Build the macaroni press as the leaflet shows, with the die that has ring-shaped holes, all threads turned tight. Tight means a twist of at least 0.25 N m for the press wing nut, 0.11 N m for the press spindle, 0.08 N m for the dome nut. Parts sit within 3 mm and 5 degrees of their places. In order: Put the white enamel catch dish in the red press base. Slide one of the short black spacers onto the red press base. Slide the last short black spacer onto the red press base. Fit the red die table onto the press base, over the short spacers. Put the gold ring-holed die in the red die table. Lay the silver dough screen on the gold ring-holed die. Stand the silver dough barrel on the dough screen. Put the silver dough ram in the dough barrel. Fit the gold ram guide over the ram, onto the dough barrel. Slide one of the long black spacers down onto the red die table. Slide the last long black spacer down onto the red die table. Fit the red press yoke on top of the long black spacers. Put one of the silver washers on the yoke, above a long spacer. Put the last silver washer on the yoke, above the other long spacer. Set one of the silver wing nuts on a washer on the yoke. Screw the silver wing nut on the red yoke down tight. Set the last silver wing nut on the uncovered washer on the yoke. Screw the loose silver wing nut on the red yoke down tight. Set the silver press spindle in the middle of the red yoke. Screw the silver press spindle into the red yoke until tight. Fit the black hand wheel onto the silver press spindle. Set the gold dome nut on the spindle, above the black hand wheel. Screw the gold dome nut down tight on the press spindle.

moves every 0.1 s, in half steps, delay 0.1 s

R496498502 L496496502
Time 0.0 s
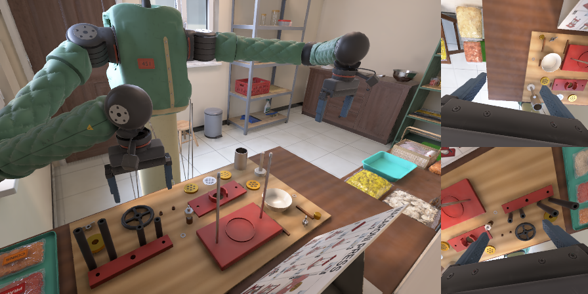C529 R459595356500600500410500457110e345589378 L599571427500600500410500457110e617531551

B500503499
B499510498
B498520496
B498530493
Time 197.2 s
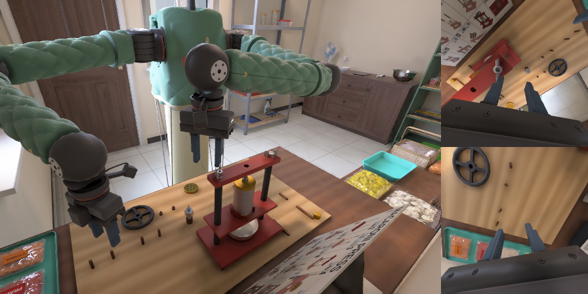C529 R441612336501600500590499456043e341533411 L498577363500600499404500529043e592540448

L524498490502486499500e495500498
L520496486500486500500e491496495
L515496481500486500500
L507496477500484500500
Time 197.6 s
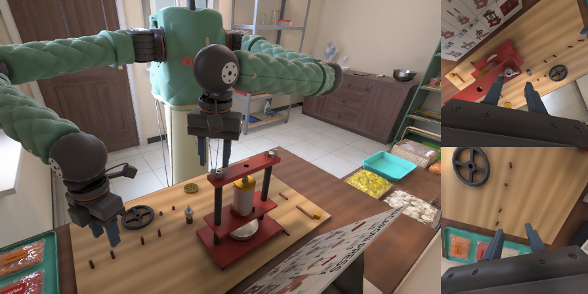C529 R442612336501600500590500456043e341533411 L502577360500600500402500519044e592539448

L498498474500486500500
L498498474500486500500
L498498474497486499500
L498496477497486499500
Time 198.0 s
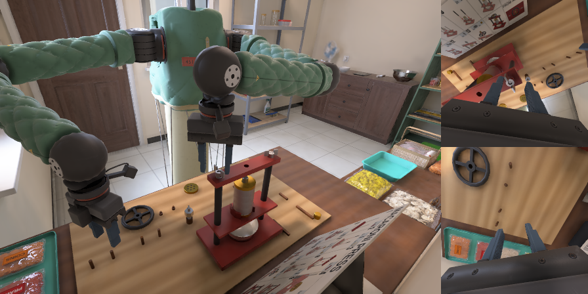C529 R442612336501600500590500456043e341533411 L502577354500600500400500508044e588539446

L498496487
L499496498
hold
hold
L494496496500494500500
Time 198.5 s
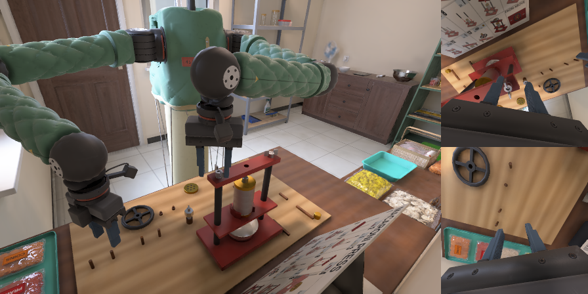C529 R442612336501600500590500456043e341533411 L502577352500600500400501505044e587539445

L484496490500488500500
L477496489500484500500
L475496494500484500500
L477496502498486501500
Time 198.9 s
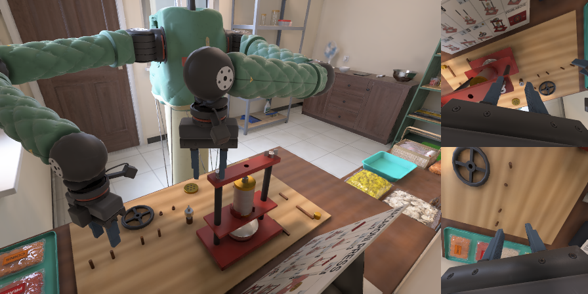C529 R442612336501600500590500456043e341533411 L498577350501600500400501494044e582539443

L479498508498486501500
L483498515498486501500
L488496521500486500500
L493496523501486502500e492506497
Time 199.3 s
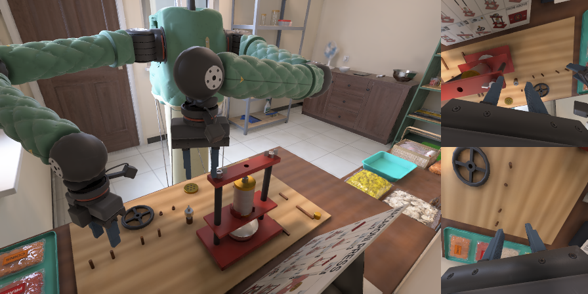C529 R442612336501600500590500456043e341533411 L494577352501600500401501484044e581540442

L496496524501486502500e495504498
L497496526500484500500
L500498527500484500500
L505498524500484500500
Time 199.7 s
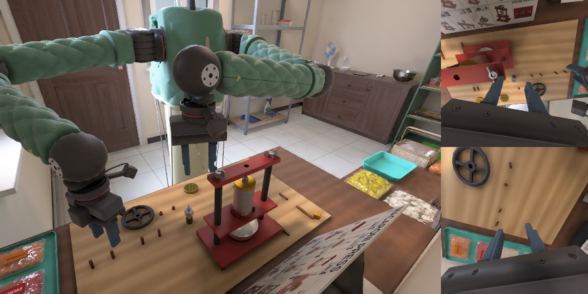C529 R441612336501600500590499456043e341533411 L493577356500600500404500473044e584540444

L513498518500486500500
L520496515500486500500
L525496510500486500500
L528496507500484500500
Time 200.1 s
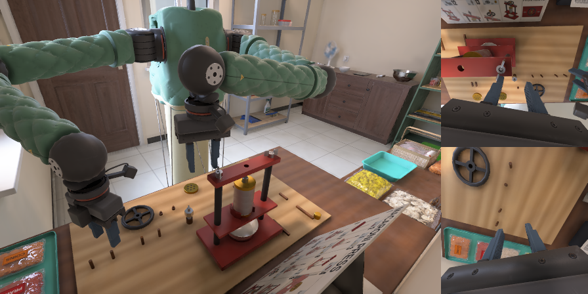C529 R441612336501600500590500456043e341533411 L496577359500600499407500464043e587541445

L528496502500484500500
L523496493500486500500
L521498483500486500500
L516498479500486500500
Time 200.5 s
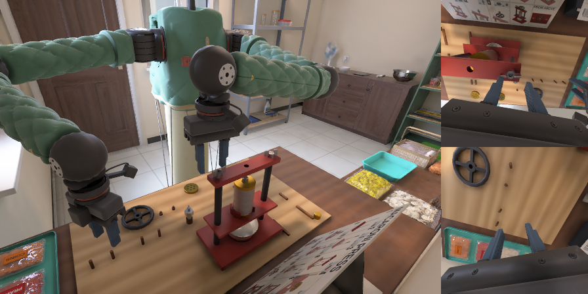C529 R442611336501600500590499456043e341533411 L501577357500600500411500454044e589542446

L517498476500484500500
L517496476500484500500
L515496477500486500500
L506496479500486500500
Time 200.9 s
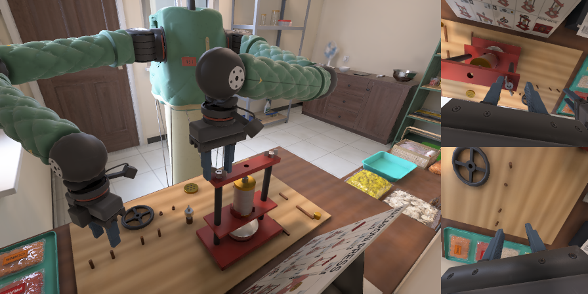C529 R442612336501600500590500456043e341533411 L504577351500600500417500444044e587542445

L498496481500486500500
L491496482498486501500e464494482
L486496485497486499500
L482496486499486498500
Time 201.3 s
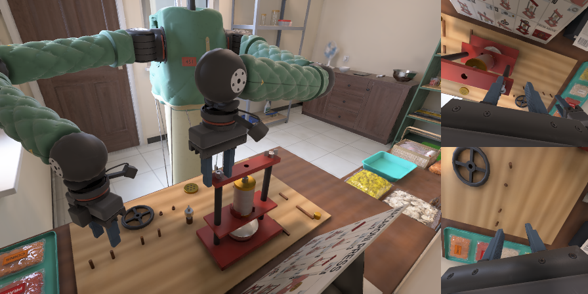C529 R442612336501600500590500456043e341533411 L503577347500600500424500435044e584540444

L480496492500486500500
L480498501498484501500
L480498510498484501500
L483496515500486500500
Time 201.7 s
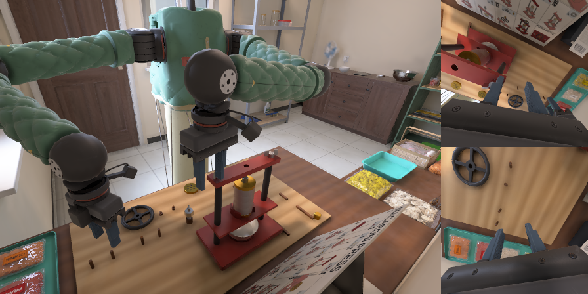C529 R442612336501600500590500456043e341533411 L499577346501600500431500427044e580541442

L485496519500486500500
L483496519498486501500
L484496521498486501500
L491496522501484502500
